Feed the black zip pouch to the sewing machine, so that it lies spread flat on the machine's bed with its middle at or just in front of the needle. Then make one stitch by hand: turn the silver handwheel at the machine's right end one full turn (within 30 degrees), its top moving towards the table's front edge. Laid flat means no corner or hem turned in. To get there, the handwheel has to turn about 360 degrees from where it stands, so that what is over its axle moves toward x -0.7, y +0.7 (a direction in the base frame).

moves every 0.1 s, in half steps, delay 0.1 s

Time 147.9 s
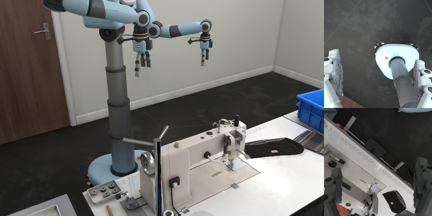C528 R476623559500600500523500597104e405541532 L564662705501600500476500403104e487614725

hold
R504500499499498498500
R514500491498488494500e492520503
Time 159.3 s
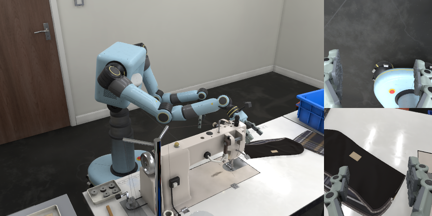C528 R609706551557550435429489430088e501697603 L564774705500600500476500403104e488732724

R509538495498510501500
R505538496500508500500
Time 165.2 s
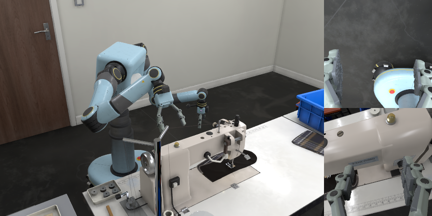C528 R507657501529570434404517476075e428665530 L564774705500600500476500403104e488732724

R461432412516536473500
R456442410520534473500
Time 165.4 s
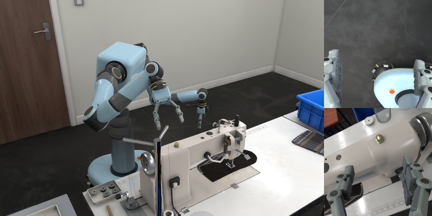C528 R503650492527571435404527489075e428662529 L564774705501600500476500403104e488732724

R453454407523532476500
R445470403526530478500
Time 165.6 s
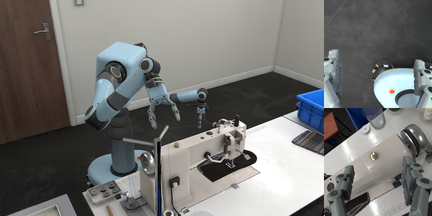C528 R500646485526573437406533499075e431661529 L564775705500600500476500403104e488732724

R441486404530526478500
R438508408535522481500
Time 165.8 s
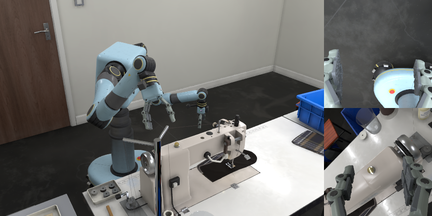C528 R493643473527579444410541515075e432659529 L564774705500600500476500403104e488732724

R436526413538520482500
R437550423541516483500
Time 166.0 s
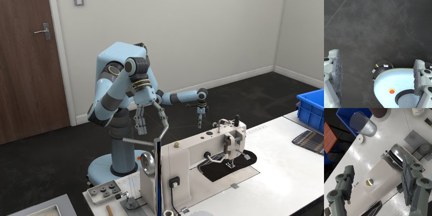C528 R488645466528583452413543523075e434657529 L564774705500600500476500403104e488732725

R437566434541512483500
R441580449541506483500
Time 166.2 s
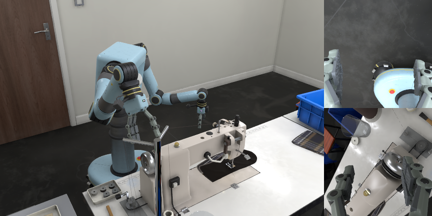C528 R482650459531588463417544534075e433655529 L564774705500600500476500403104e488732725

R444586463539504485500
R456578478534502488500
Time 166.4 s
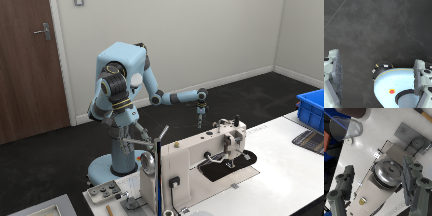C528 R475661453537590478421543544075e432653529 L564774705500600500476500403104e488732725

R469562490526500490500
R482536498513500495500
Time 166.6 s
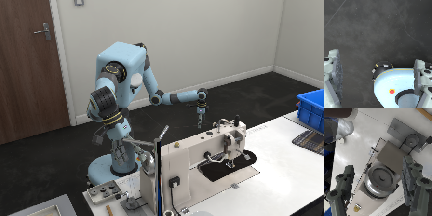C528 R472666452540591486422541547075e432652529 L564774705500600500476500403104e488732725

R491514499504500499500
hold
